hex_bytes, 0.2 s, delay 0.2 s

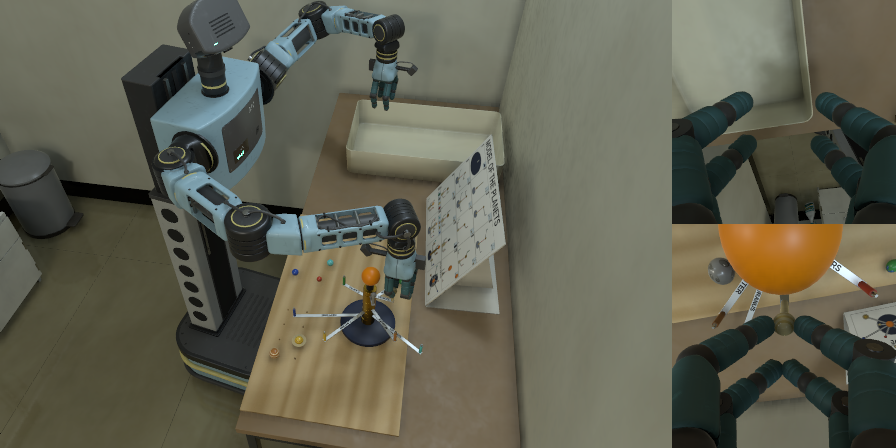R 148 1000 773, 8 100 -3, 34 0 94, 12, tips 19 -14 131, 19 14 131, -19 6 130, -19 -8 130. L 140 903 1416, 0 100 0, -34 0 -94, 43, tips 19 30 131, 19 -29 131, -19 -29 131, -19 29 131. Base. Camera 1175, 0 71 70, 100 0 0

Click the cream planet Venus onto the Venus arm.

80680C825800800800FFF8008008008008008008008008008008008008008008008008008009D9800800800800800800800800800800800800800800800
